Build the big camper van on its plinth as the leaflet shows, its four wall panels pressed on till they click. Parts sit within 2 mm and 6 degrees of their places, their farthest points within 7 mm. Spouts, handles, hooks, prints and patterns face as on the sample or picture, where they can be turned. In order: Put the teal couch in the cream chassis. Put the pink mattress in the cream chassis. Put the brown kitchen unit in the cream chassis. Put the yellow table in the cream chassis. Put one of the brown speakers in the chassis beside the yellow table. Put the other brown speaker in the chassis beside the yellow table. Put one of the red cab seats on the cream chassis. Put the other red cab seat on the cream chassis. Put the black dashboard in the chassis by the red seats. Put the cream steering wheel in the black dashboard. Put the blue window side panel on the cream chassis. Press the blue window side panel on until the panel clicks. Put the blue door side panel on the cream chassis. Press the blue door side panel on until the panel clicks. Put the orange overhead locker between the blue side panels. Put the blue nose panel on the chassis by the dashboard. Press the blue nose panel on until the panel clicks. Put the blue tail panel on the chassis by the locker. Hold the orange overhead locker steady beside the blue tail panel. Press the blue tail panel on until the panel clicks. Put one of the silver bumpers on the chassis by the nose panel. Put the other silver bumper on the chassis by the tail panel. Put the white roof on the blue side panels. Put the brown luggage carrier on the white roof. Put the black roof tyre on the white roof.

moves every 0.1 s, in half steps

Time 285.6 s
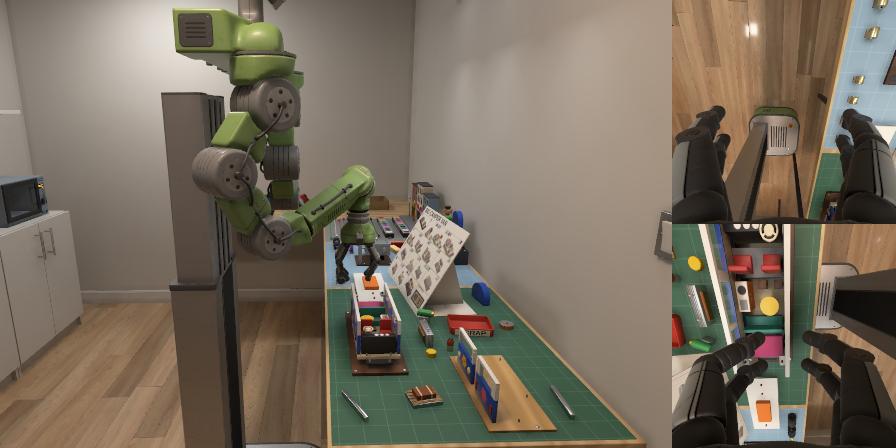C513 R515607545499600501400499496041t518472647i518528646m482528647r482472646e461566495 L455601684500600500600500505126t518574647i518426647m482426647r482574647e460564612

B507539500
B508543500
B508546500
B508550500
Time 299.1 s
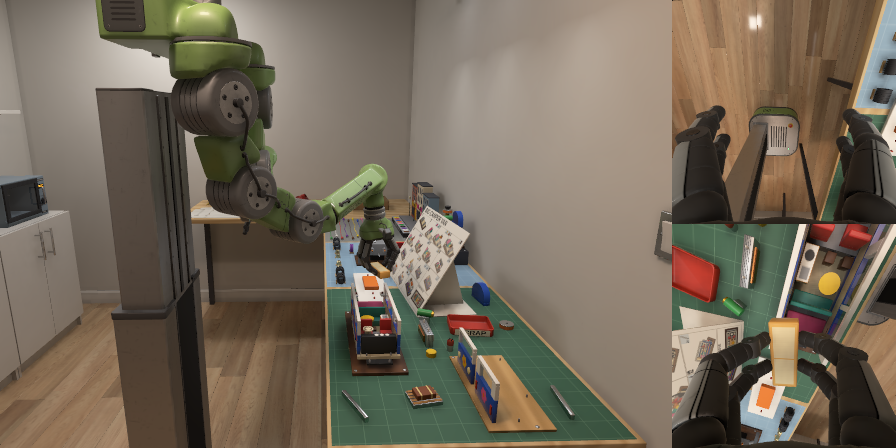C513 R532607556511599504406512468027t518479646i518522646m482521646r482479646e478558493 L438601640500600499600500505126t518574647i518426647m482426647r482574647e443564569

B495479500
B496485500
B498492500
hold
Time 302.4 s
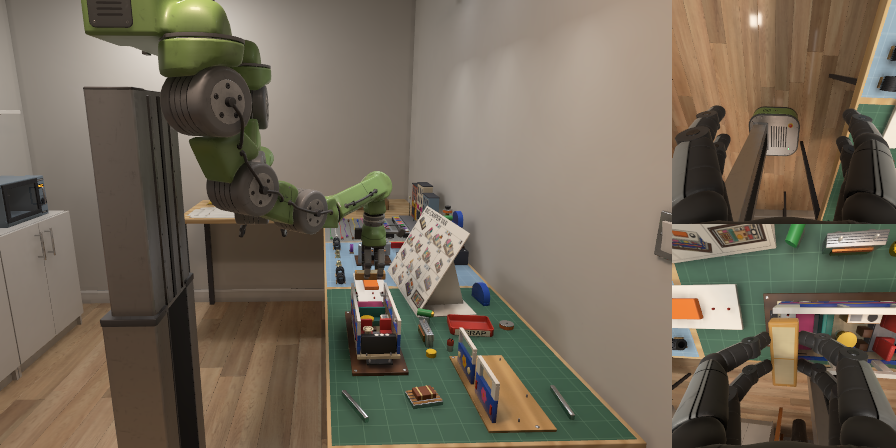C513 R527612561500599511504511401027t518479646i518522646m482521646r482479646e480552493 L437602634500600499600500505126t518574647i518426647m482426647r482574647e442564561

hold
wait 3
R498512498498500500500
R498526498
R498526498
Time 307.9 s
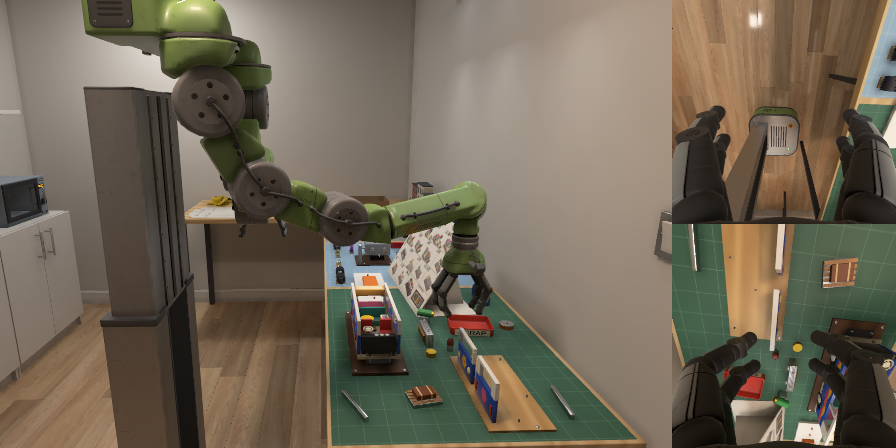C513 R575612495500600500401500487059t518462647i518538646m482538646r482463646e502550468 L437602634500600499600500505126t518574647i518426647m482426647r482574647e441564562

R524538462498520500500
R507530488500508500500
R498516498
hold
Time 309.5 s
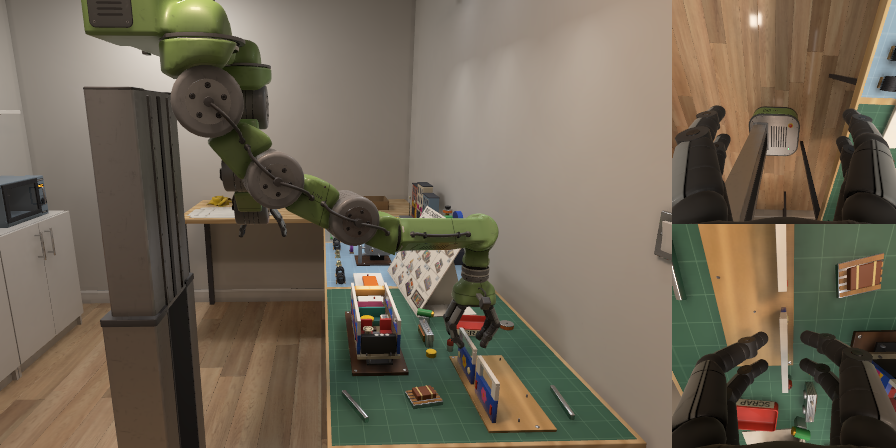C513 R579628491500600500400500497034t518476647i518526647m482526647r482473646e507550467 L437602634500600499600500505126t518574647i518426647m482426647r482574647e441564562

Rt500505500i500495500m500495500r500504500
Rt500505500i500495500m500495500r500504500
Rt500505500i500495500m500495500r500504500
Rt500505500i500495500m500495500r500504500
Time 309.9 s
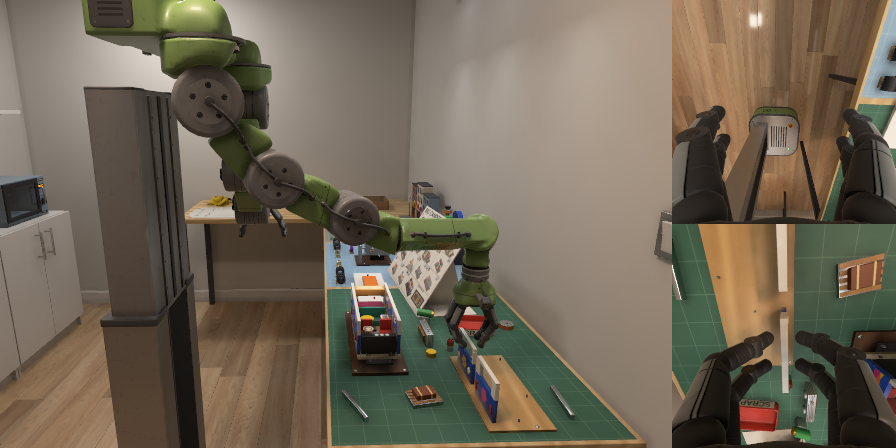C513 R579628491500600500400500497022t518482647i518520647m482520647r482478646e507550467 L437602634500600499600500505126t518574647i518426647m482426647r482574647e441564562

Rt500505500i500495500m500495500r500504500
Rt500505500i500495500m500495500r500504500
Rt500505500i500495500m500495500r500504500
Rt500505500i500495500m500495500r500504500
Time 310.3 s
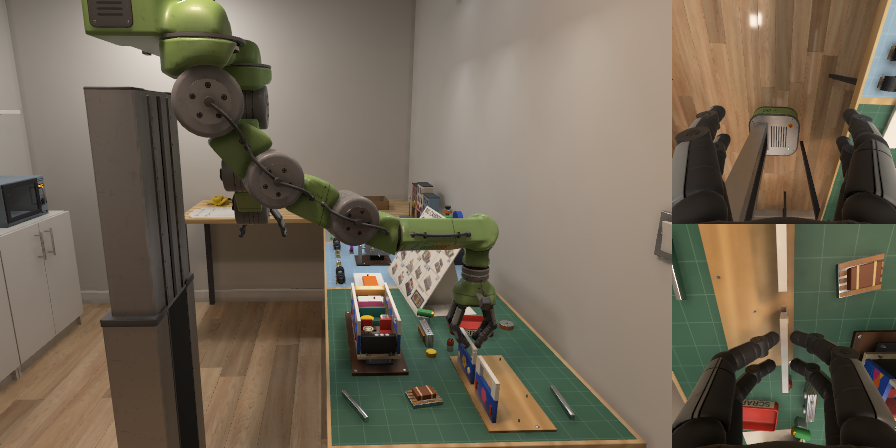C513 R579628491500600500400500497010t518489647i518514647m482514647r482482646e507550467 L437602634500600499600500505126t518574647i518426647m482426647r482574647e441564562

Rt500505500i500495500m500495500r500504500
Rt500501500i500498500m500495500r500504501
Ri500500499m500500499r500504501
Rt500500499m500500499r500505500
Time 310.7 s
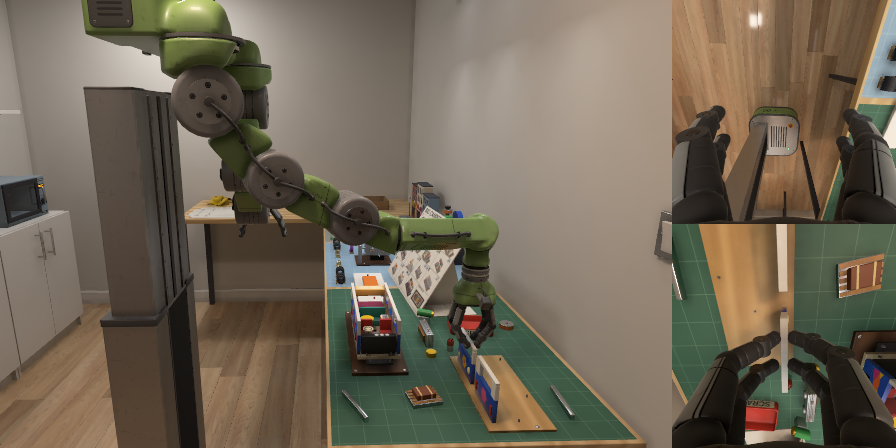C513 R579627491500600500400500497006t518490647i518512647m482511647r482487647e507550467 L437602634500600499600500505126t518574647i518426647m482426647r482574647e441564562

Rr500506499
Rr500506499
Rr500501500
Rt500516493i500478490m500478490r500521489
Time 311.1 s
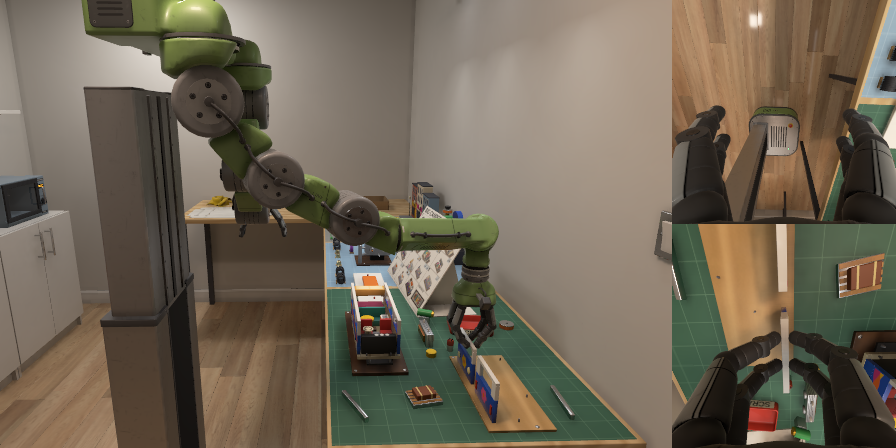C513 R579628491500600500400500497007t518490647i518513646m482513647r482490647e507550467 L437602634500600499600500505126t518574647i518426647m482426647r482574647e441564562

Rt500528483i500461475m500461474r500538473
Rt500534475i500454463m500453461r500546460
Rm500454462r500545461
Rm500455463r500544462
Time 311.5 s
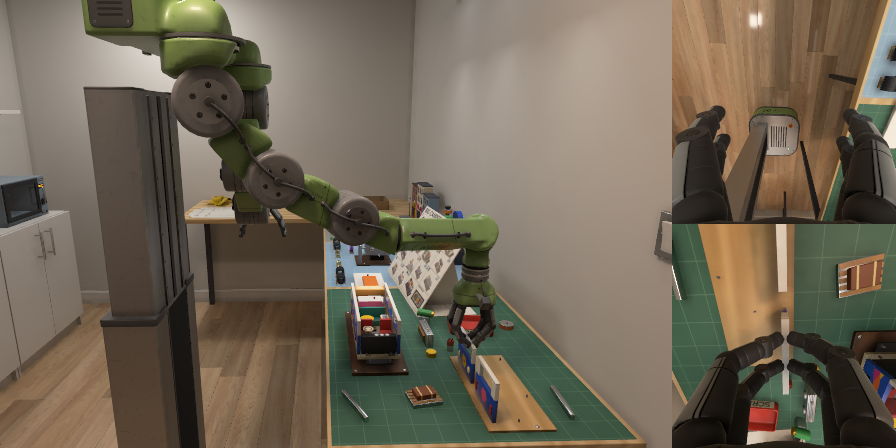C513 R579628491500600500400500497001t518493645i518511645m482510645r482493645e507550467 L437602634500600499600500505126t518574647i518426647m482426647r482574647e441564562

Rt500532477r500544463
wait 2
R498488498
R496476496500498500500
R490450495500486500500
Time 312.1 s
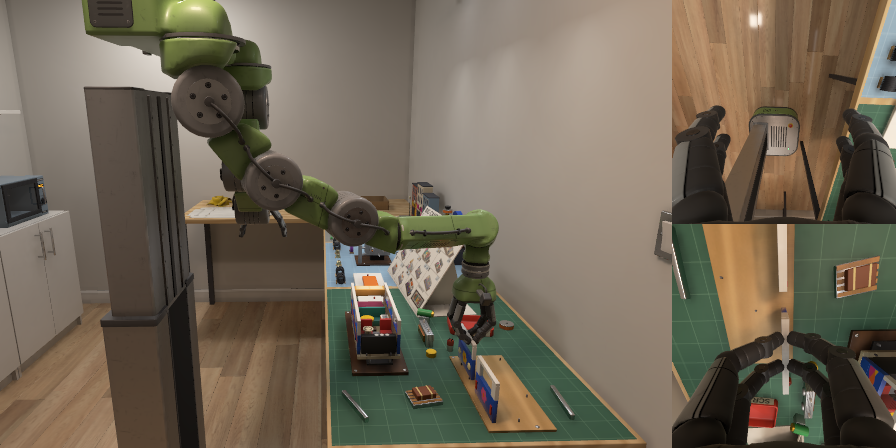C513 R578624490500600499400500495001t518493645i518511645m482510645r482493645e506550467 L437602634500600499600500505126t518574647i518426647m482426647r482574647e441564562

R479430491500472500500
R455434483500454500500
R430452472500438500500
R418476469500430502500
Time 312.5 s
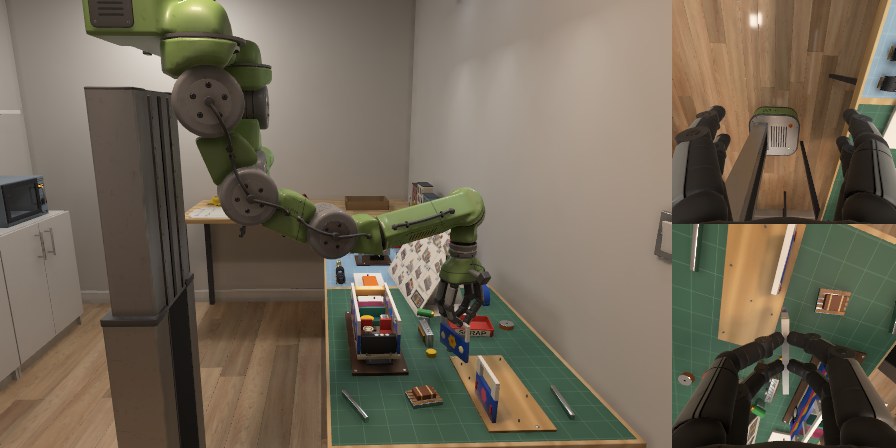C513 R568612487502600500409501459001t518493645i518511645m482510645r482493645e496555464 L437602634500600499600500505126t518574647i518426647m482426647r482574647e441564562

R416490473500428502500
R419500485498430502500
R420502499498430502500
R423502515498428502500
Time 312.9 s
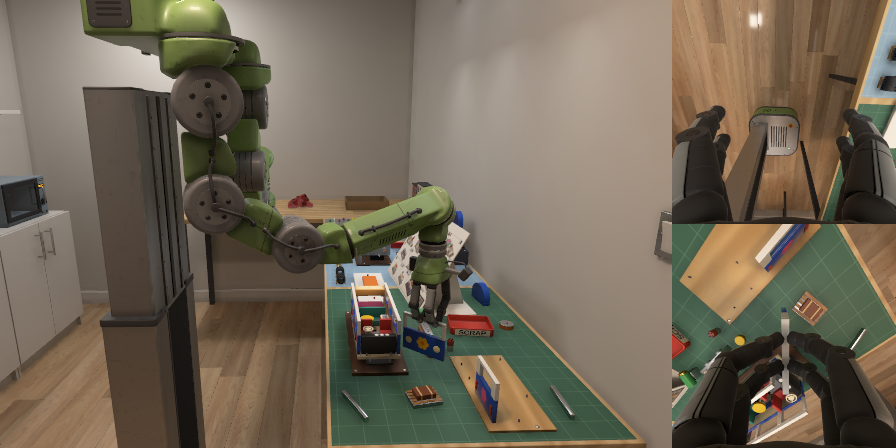C513 R551612485501600500441501419001t518493645i518511645m482510645r482493645e480561459 L437602634500600499600500505126t518574647i518426647m482426647r482574647e441564562

R424500529500428502500
R425500545500430502500
R425504555500432502500
R435514552500444502500
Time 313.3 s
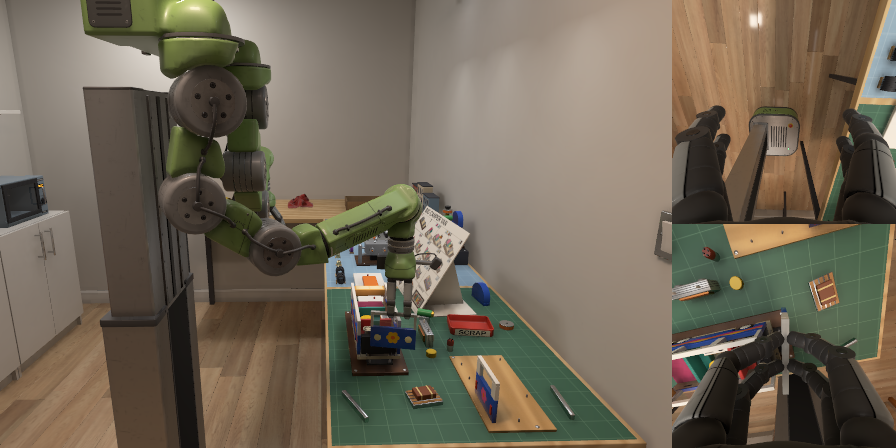C513 R536612495501600500489500401001t518493645i518511645m482510645r482493645e469562459 L437602634500600499600500505126t518574647i518426647m482426647r482574647e442564562

R448524541500458502500
R469526524500476502500
R488524507
R498516498
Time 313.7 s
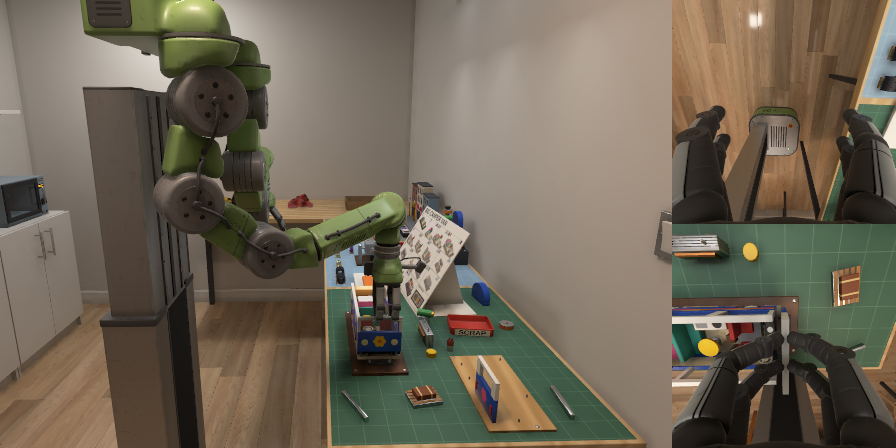C513 R530618500500600499504499400001t518493645i518511645m482510645r482493645e465564460 L437602634500600499600500505126t518574647i518426647m482426647r482574647e442564562

R500504496502502500500
hold
hold
R498500498
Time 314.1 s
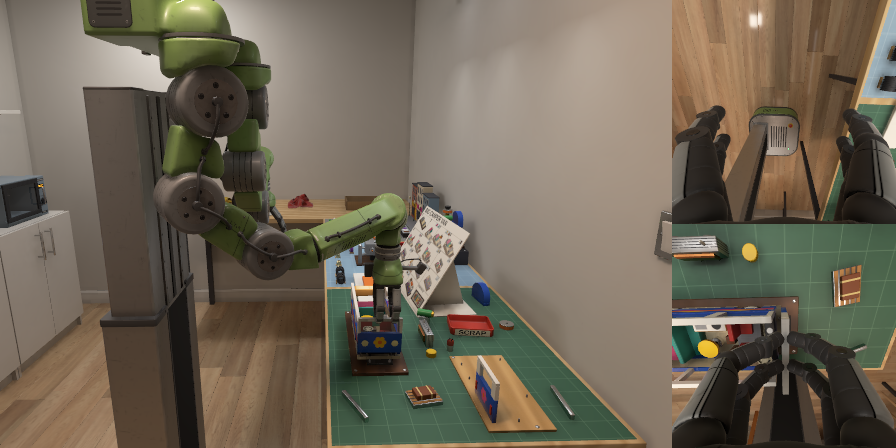C513 R530618500500600500503500400001t518493645i518511645m482510645r482493645e465564459 L437602634500600499600500505126t518574647i518426647m482426647r482574647e442564562

hold
Ri500454463m500454463r500544465
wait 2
R498502508498498498500
R497506516496496496500
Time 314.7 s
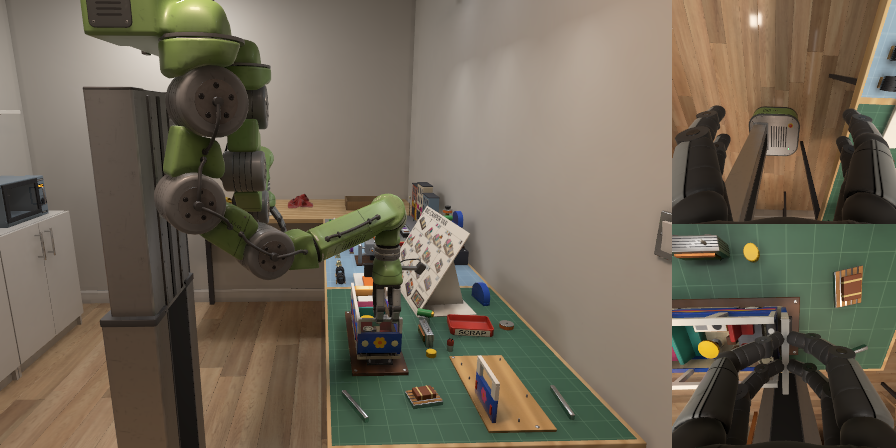C513 R530619501501600499504499400001t518493645i518511645m482510645r482493645e465564460 L437602634500600499600500505126t518574647i518426647m482426647r482574647e442564562

R497508512
R498510504
R500512498500500500500
R498512496
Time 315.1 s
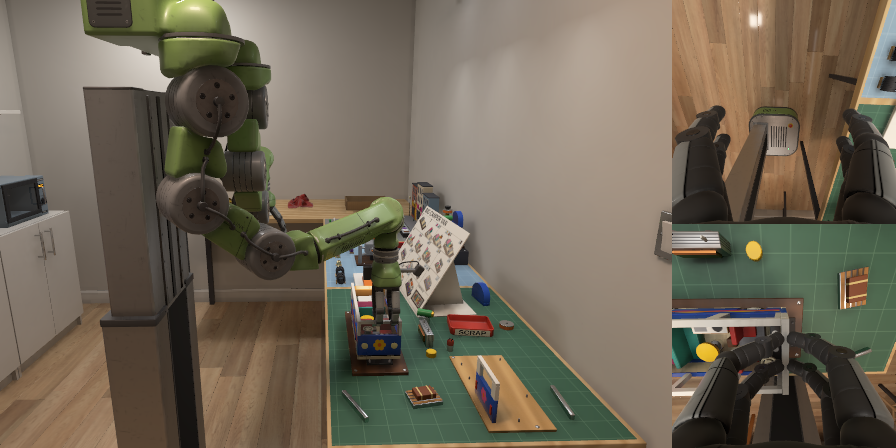C513 R530621502501600498505498400001t518493645i518511645m482510645r482493645e466565461 L437602634500600499600500505126t518574647i518426647m482426647r482574647e442564562

hold
R498502498
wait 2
Rt500517491i500473485m500473485r500525486
Rt500501500i500499500m500499500r500501500
Rt500499500i500501500m500501500r500499500
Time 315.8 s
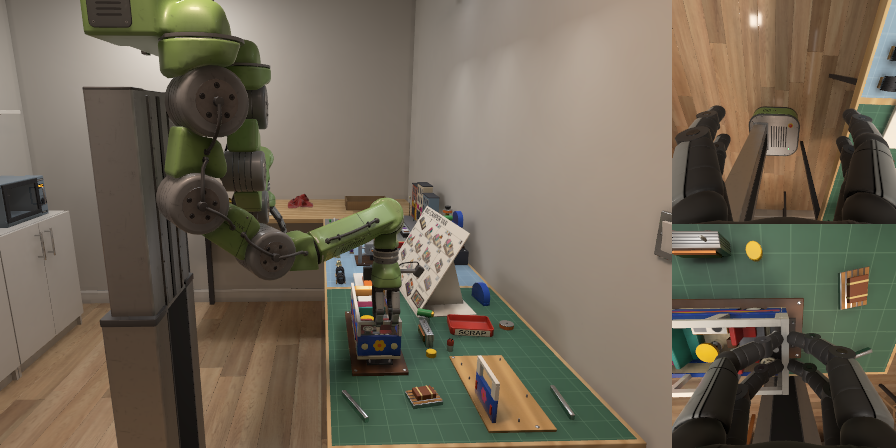C513 R530621502501600498505498400003t518492646i518511646m482511646r482492646e466565461 L437602634500600499600500505126t518574647i518426647m482426647r482574647e442564562

Rt500499500i500501500m500501500r500499500
Rt500499499i500501499m500501499r500499499
Rt500498500i500502500m500502500r500498500
Rt500498500i500502500m500502500
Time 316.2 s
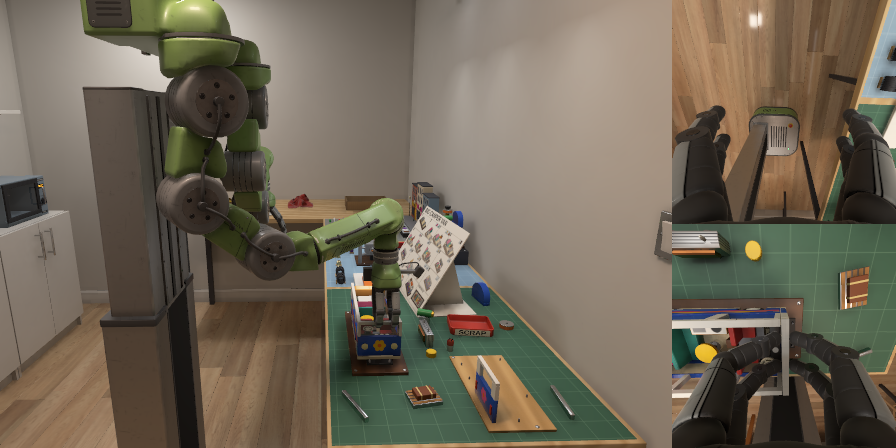C513 R530622502501600498505498400008t518490645i518514646m482513646r482490645e466565461 L437602634500600499600500505126t518574647i518426647m482426647r482574647e442564562

Rt500498500
Rt500498500r500497500
Rt500497501r500497501
R498490498t500497501i500500501m500501501r500497501
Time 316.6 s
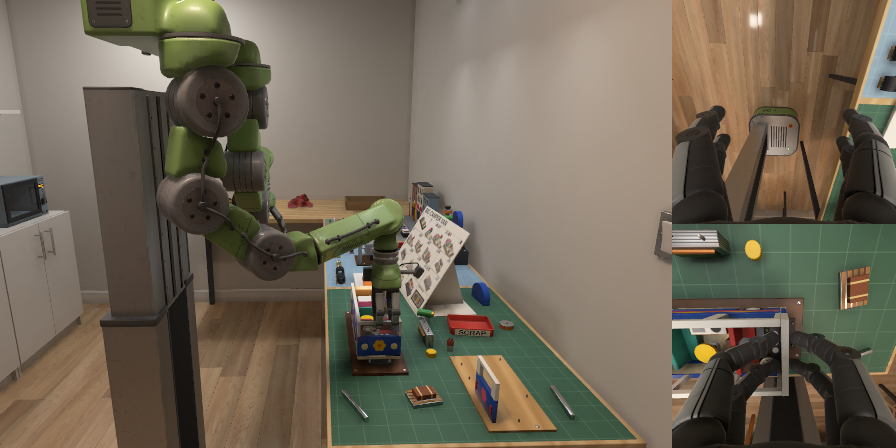C513 R530622502501600498505498400012t518487646i518515646m482515646r482487646e465565461 L437602634500600499600500505126t518574647i518426647m482426647r482574647e442564562

R498476498502500500500r500498501
R492472498502500502500
R482482497502500502500t500499500r500499500
R482492497502500502500r500499500
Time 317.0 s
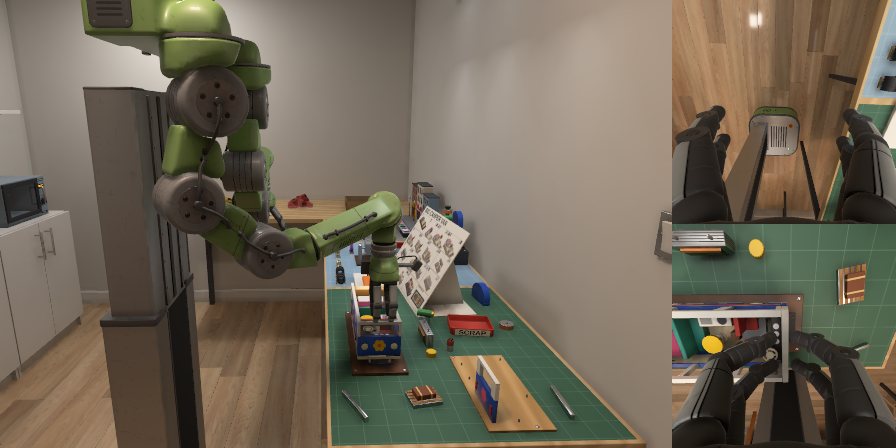C513 R528617502501600499505499400014t518485646i518515647m482516647r482485647e465564460 L437602634500600499600500505126t518574647i518426647m482426647r482574647e442564562

hold
R496498498
hold
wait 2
Rt500502500i500497500m500497500r500503500
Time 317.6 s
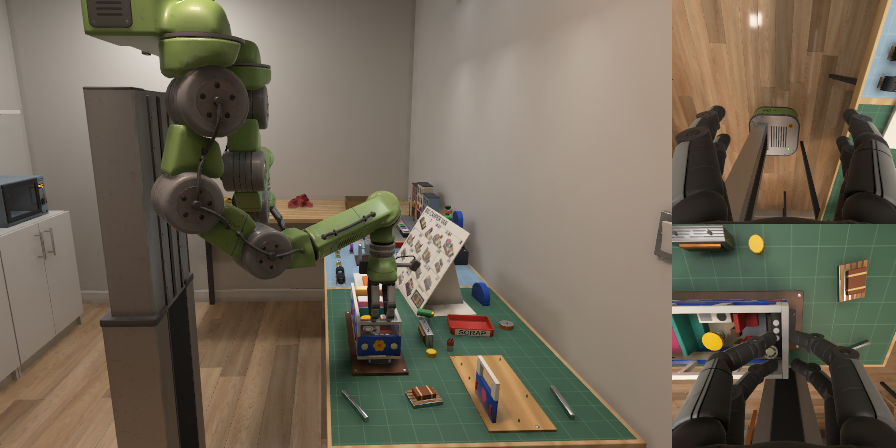C513 R527617502500600499505499400014t518485646i518515647m482516647r482485647e464564460 L437602634500600499600500505126t518574647i518426647m482426647r482574647e442564562

R498502496t500505500i500495500m500495500r500505500
R498504496502500500500i500495500m500495500r500505500
R500504498t500505500i500494500m500494500r500505500
R500504498t500505500i500494500m500494500r500505500
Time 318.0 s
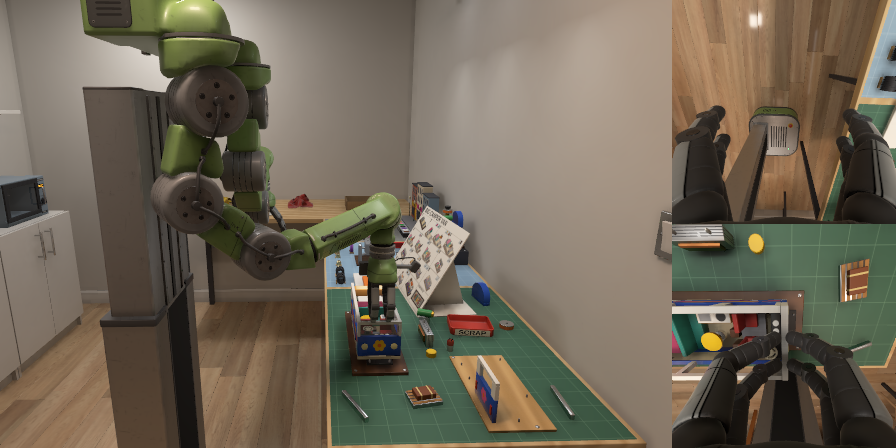C513 R527618502500600500505500400002t518491646i518509647m482509647r482490647e464565459 L437602634500600499600500505126t518574647i518426647m482426647r482574647e442564562

R500504498t500505500i500494500m500494500r500505500
R498504498t500504500r500505500
R498504498t500509496i500486493m500486493r500514494
Rt500514493i500478489m500479489r500521489
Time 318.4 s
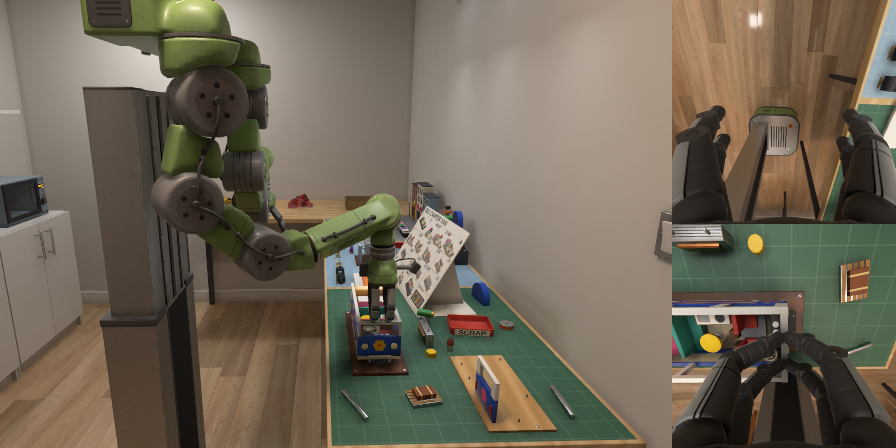C513 R528619502500600500505500400000t518495646i518506647m482506647r482494647e464565459 L437602634500600499600500505126t518574647i518426647m482426647r482574647e442564562

Rt500506497i500488495m500489495r500510495
Rt500502499i500493497m500494497r500505497
Rt500501499i500494497m500495497
R498504498r500504498
R498510498m500495498
R498516498
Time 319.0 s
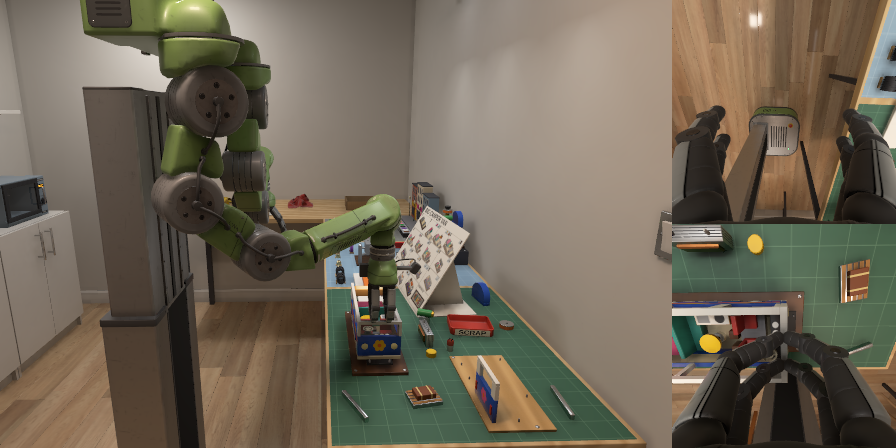C513 R528619502501600500505500400000t518494646i518506647m482506646r482494646e464565459 L437602634500600499600500505126t518574647i518426647m482426647r482574647e442564562

R496522498i500494498r500504498
R496528498
R496532498
R498534500m500495499
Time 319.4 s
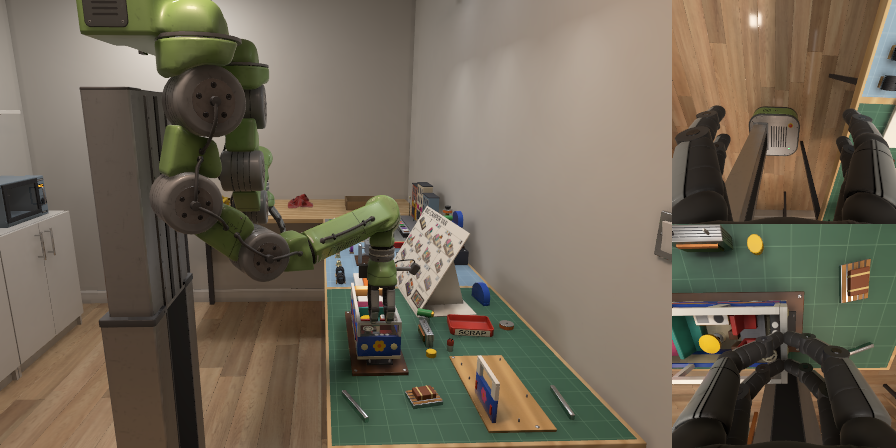C513 R528619502501600501504501400000t518494646i518506646m482506646r482493646e464565459 L436601633500600499600500505126t518574647i518426647m482426647r482574647e442564562

R498534500t500515492i500476487m500477488r500522488
Rt500527482i500460471m500461472r500538472
Rt500533475i500453459m500454460r500546460
Rm500453460
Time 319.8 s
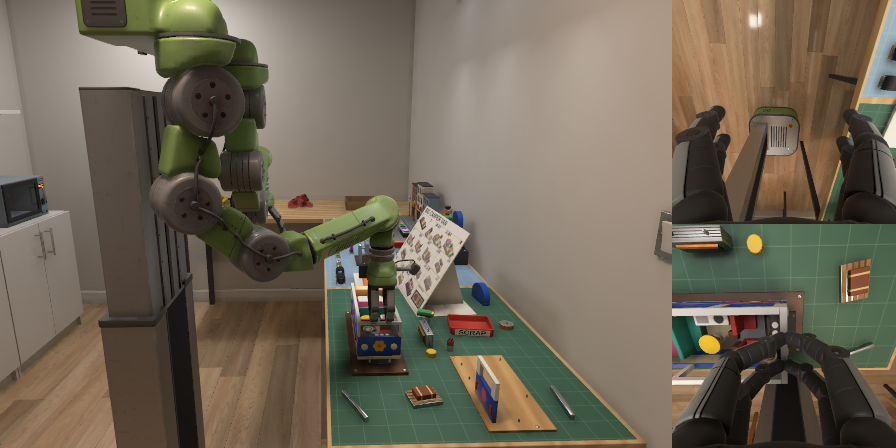C513 R528619502501600501504501400000t518497645i518507646m482506645r482494645e464565459 L436601633500600499600500505126t518574647i518426647m482426647r482574647e442564562

Ri500452459
hold
R498532500
R498526500
R498518500
R498510500r500547460
R498502500
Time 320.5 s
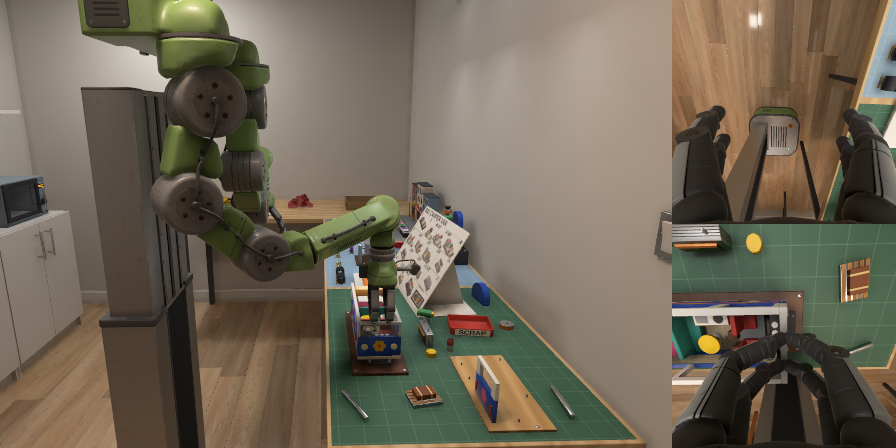C513 R528619502500600500504500400000t518497645i518506646m482506646r482494646e464565459 L436601634500600499600500505126t518574647i518426647m482426647r482574647e442564562

R498500500m500453459
R498498500
hold
Rt500530477m500453458r500547458
Ri500452458
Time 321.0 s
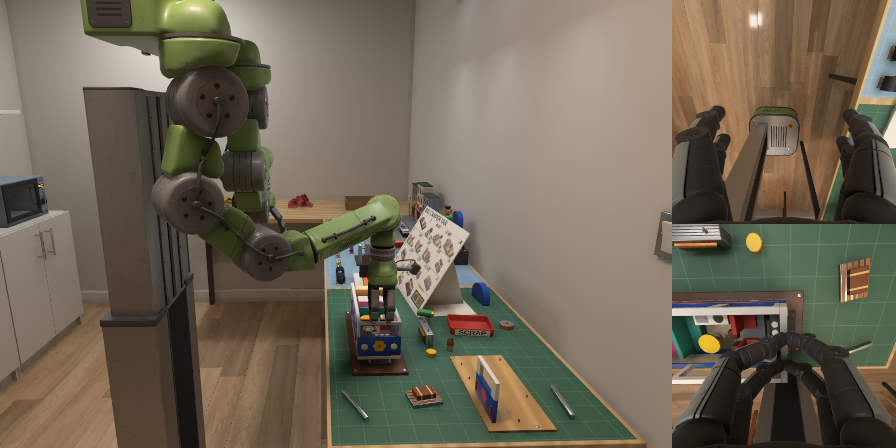C513 R528619502500600500504500400000t518498644i518506646m482506646r482494646e464565459 L437601634500600499600500505126t518574647i518426647m482426647r482574647e442564562

hold
Rt500530478i500452459m500454459r500546459
R498498500t500521486i500462472m500463472r500537472
R498496498t500502498i500487492m500487492r500513492
R500496498500500500500t500487502i500508500m500508500r500492500
Rt500486502i500511501m500512500r500489500
R498498498m500511501
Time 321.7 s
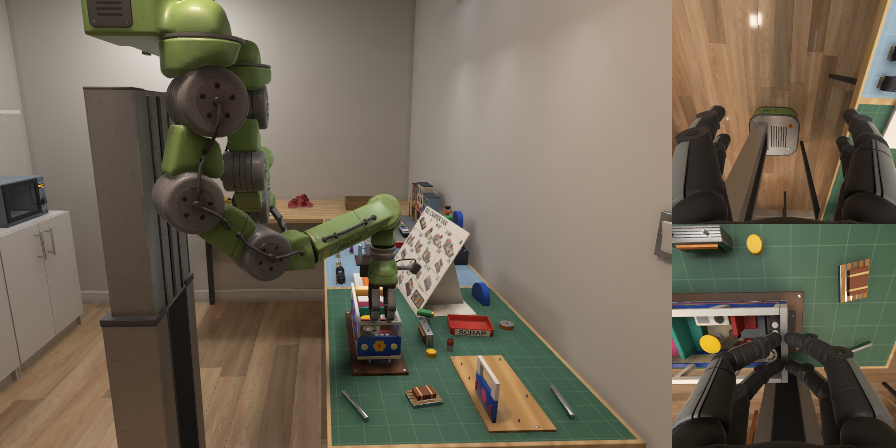C513 R528619502500600500504500400007t518487646i518511646m482510646r482489646e464565459 L437602634500600499600500505126t518574647i518426647m482426647r482574647e442564562

Rr500494501
Rt500499500i500502500m500502500
hold
Rt500501500
R500500498i500499500
hold
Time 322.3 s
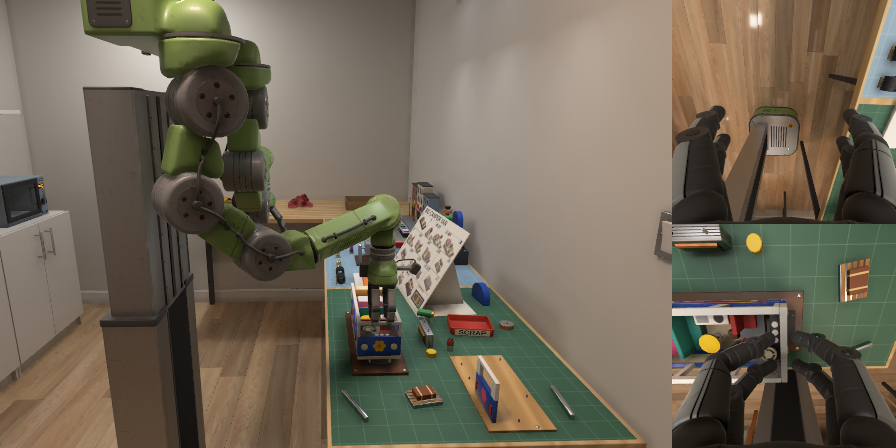C513 R528619502500600500504500400017t518484646i518516647m482516646r482484647e464565459 L437602634500600499600500505126t518574647i518426647m482426647r482574647e442564562

hold
hold
R498486498
R498472498
R498470498
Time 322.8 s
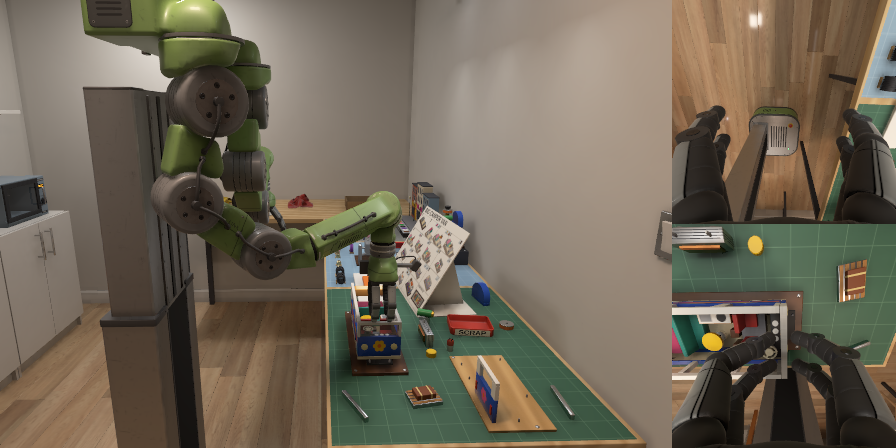C513 R528616502500600500504500400016t518484646i518516647m482516646r482484647e464564459 L437602634500600499600500505126t518574647i518426647m482426647r482574647e442564562

R498474498
hold
hold
hold
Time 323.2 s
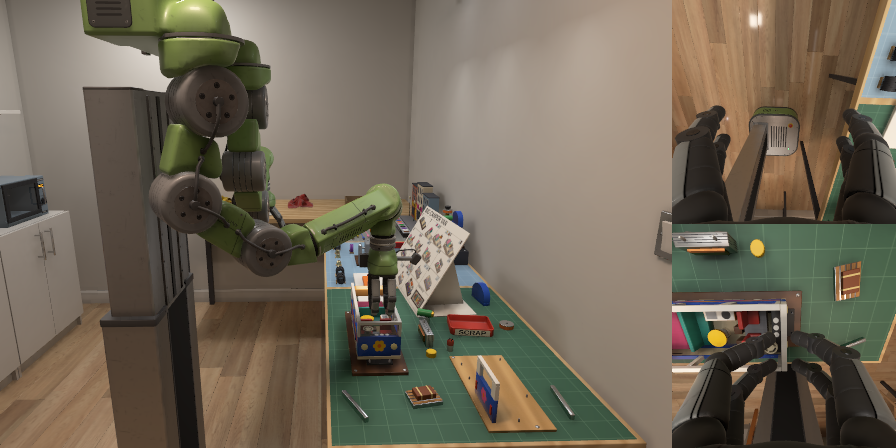C513 R528613502500600500504500400016t518484646i518516647m482516646r482484647e464563460 L437602634500600499600500505126t518574647i518426647m482426647r482574647e442564562

R500498498
R502496496t500497500i500504500m500503500r500497500
R509492487500506500500t500491500i500510500m500509500r500491500
R525490476500516500500t500486500i500515500m500514500r500486500
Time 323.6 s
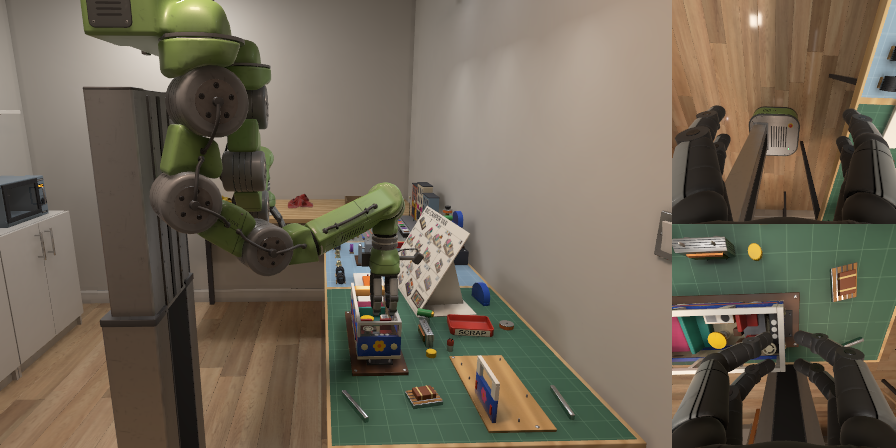C513 R529612500500600500501500400028t518478646i518521647m482521646r482479647e465563460 L437602634500600499600500505126t518574647i518426647m482426647r482574647e442564562

R551494455500538500500t500483500i500517500m500517500r500483500
R572500436500558500500t500487500i500514500m500514500r500486500
R580504431500568500500
R576506435500570498500
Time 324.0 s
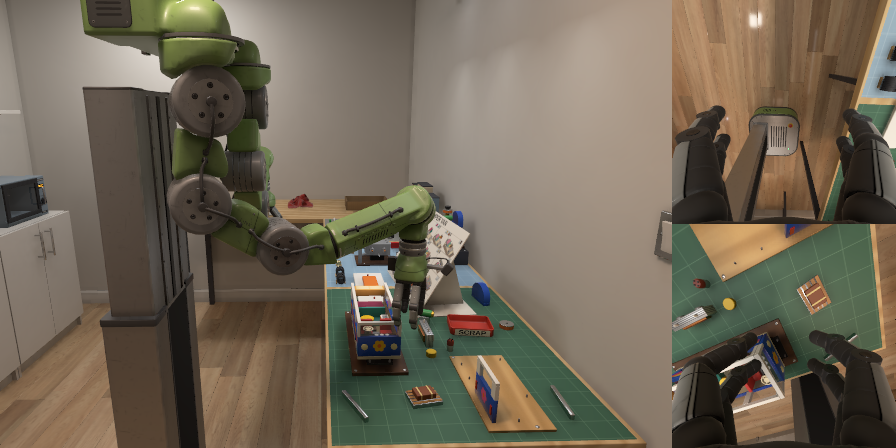C513 R545612488499600500459500409058t518463646i518537647m482537646r482463647e473562459 L437602634500600499600500505126t518574647i518426647m482426647r482574647e442564562

R570506440500570498500
R567504442500570498500
R567504442498570498500
R566504440498570498500
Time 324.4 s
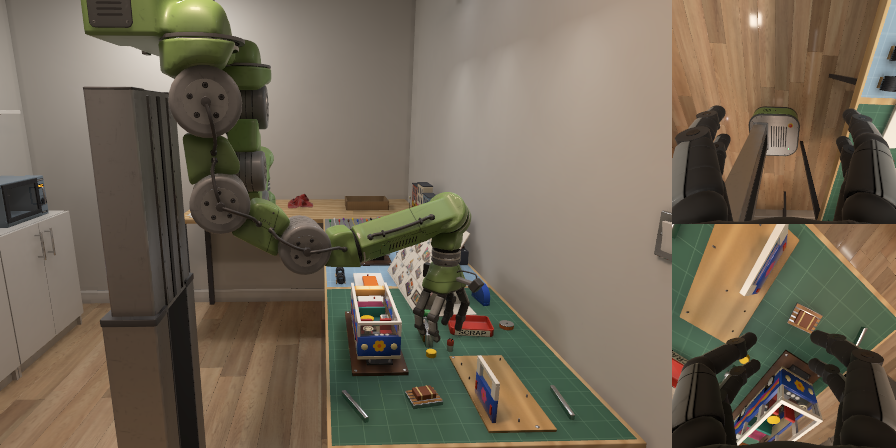C513 R560614475499600500419500442059t518462646i518538647m482537646r482462647e484561457 L437602634500600499600500505126t518574647i518426647m482426647r482574647e442564562

R570504438500570498500
R572504436500570498500
R574508435500564498500
R568510440500552498500
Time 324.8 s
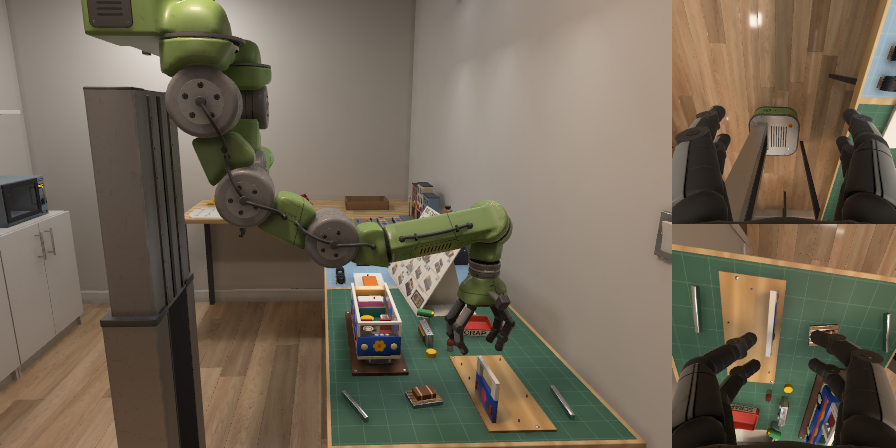C513 R576615462499600500401499487059t518462646i518538647m482538646r482462647e498556454 L437602634500600499600500505126t518574647i518426647m482426647r482574647e441564562

R544516459500532498500
R517522483500512498500
R500516496500502498500
hold
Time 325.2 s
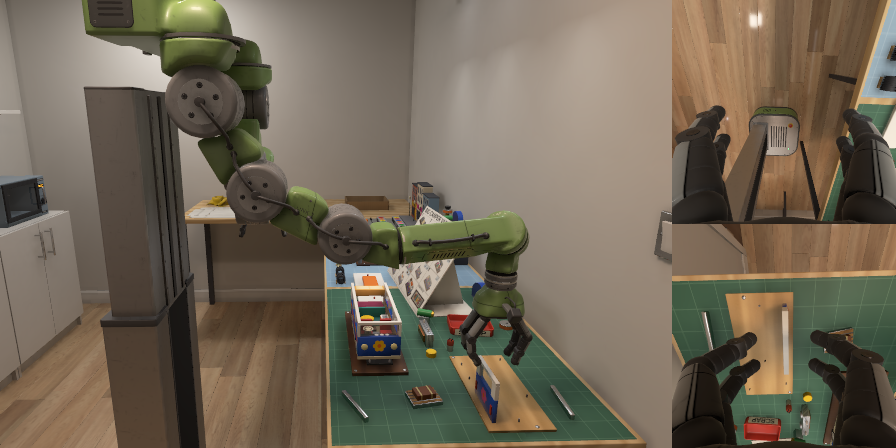C513 R580619458500600500400500497059t518462646i518538647m482538646r482462647e503554452 L437602634500600499600500505126t518574647i518426647m482426647r482574647e441564562

hold
hold
hold
hold
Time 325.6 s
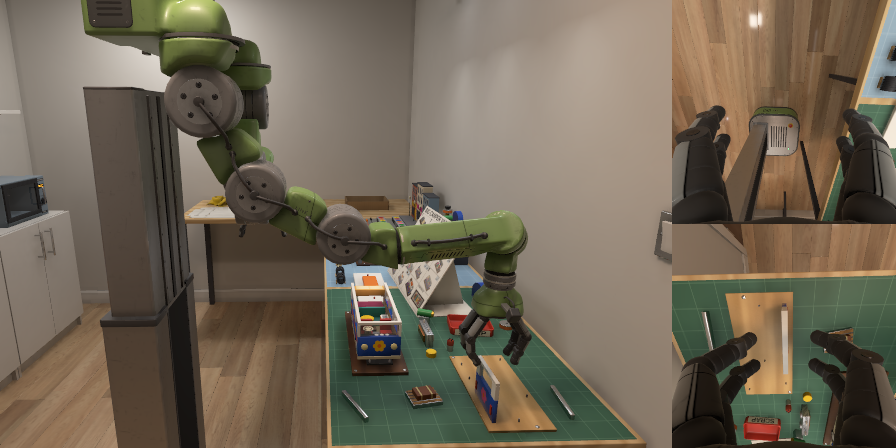C513 R580619458500600500400500497059t518462646i518538647m482538646r482462647e503554452 L437602634500600499600500505126t518574647i518426647m482426647r482574647e441564562

R498520498t500505500i500495500m500495500r500505500
R496538498
R496542498t500505500i500495500r500505500
R498532498t500505500i500495500m500495500r500505500
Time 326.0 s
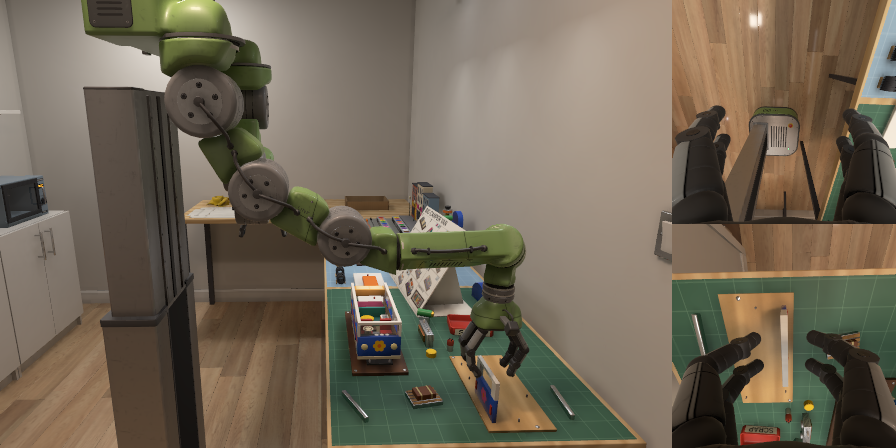C513 R580626458500600500400500497049t518468646i518533647m482533646r482467647e503555452 L437602634500600499600500505126t518574647i518426647m482426647r482574647e441564562

R498518500i500495500r500505500
Rt500505500i500495500m500495500r500505500
Rt500505500i500495500m500495500r500505500
Ri500495500m500495500r500505500
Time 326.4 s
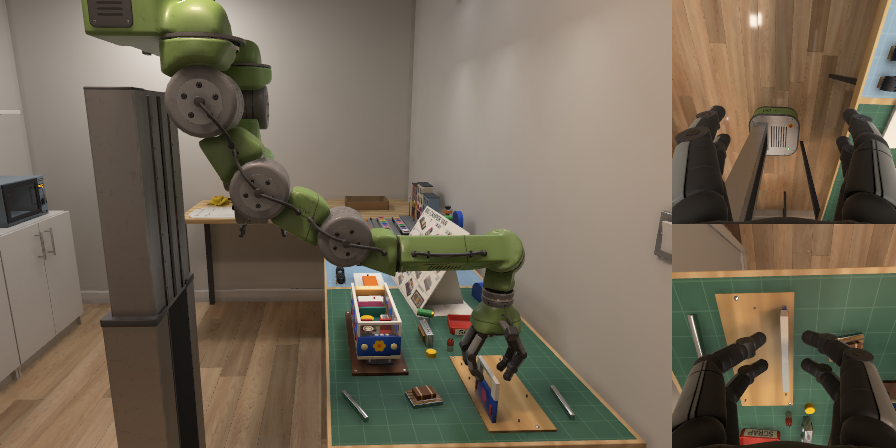C513 R580628458500600500400500497037t518474646i518527647m482527646r482473647e503555452 L437602634500600499600500505126t518574647i518426647m482426647r482574647e441564562

Rt500504500i500495500m500496500r500505500
Rt500504500i500495500m500496500r500505500
Rt500504500i500495500m500496500r500505500
Rt500504500i500495500m500496500r500505500
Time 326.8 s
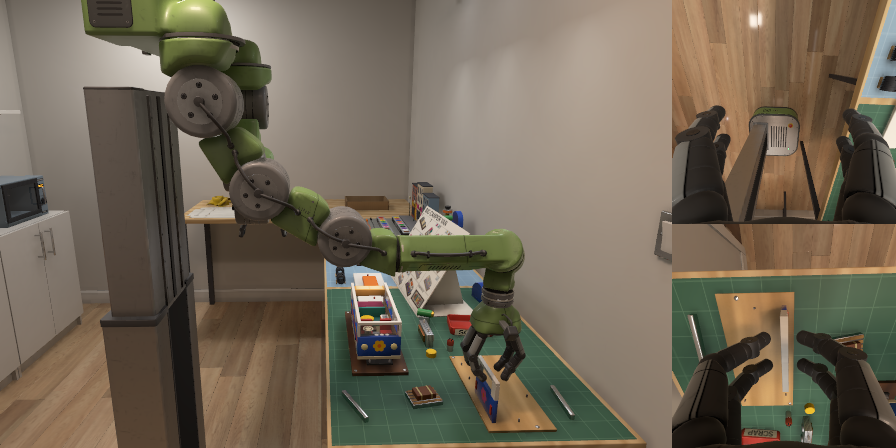C513 R580628458500600500400500497027t518479646i518521647m482523646r482479647e503555452 L437602634500600499600500505126t518574647i518426647m482426647r482574647e441564562

R498498498t500504500i500495500m500496500r500505500
Rt500504500i500495500m500496500r500505500
Rt500504500i500495500m500496500r500505500
Rt500504500i500495500m500496500r500505500
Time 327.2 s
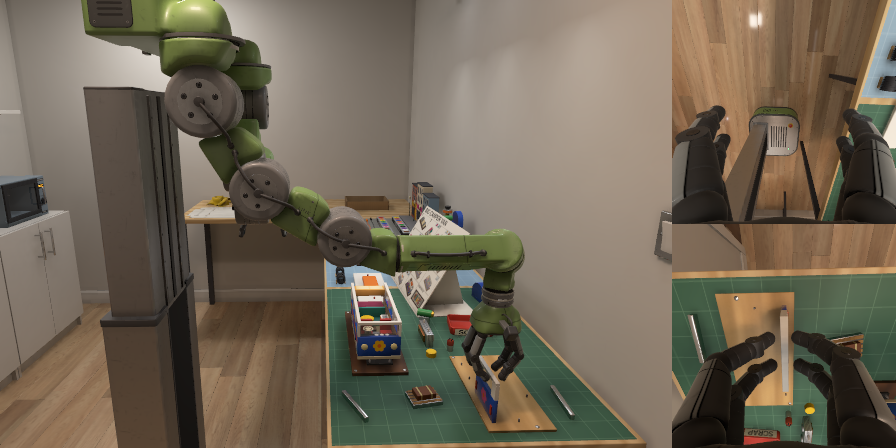C513 R580628458500600500400500497016t518484646i518516647m482518646r482485647e503555452 L437602634500600499600500505126t518574647i518426647m482426647r482574647e441564562

Rt500504500i500495500m500496500r500506500
Rt500504500i500495500m500496500r500506500
Rt500504501i500494500m500496501r500506500
Rt500504500i500494499m500496500r500506499
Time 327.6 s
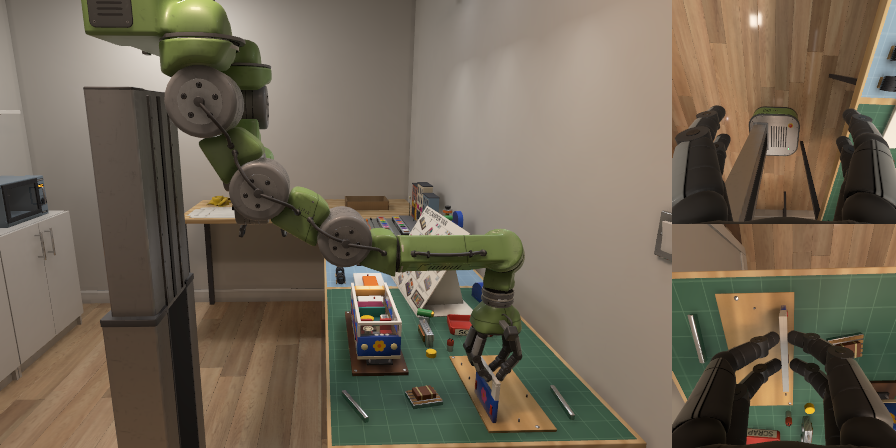C513 R580628458500600500400500497007t518488647i518511647m482514647r482490647e503555452 L437602634500600499600500505126t518574647i518426647m482426647r482574647e441564562

Rt500505500i500499499m500495500r500501499
Rt500501500m500494500
Rt500502499i500495498m500498499r500504498
Rt501505497i500489496m500494496r500510496
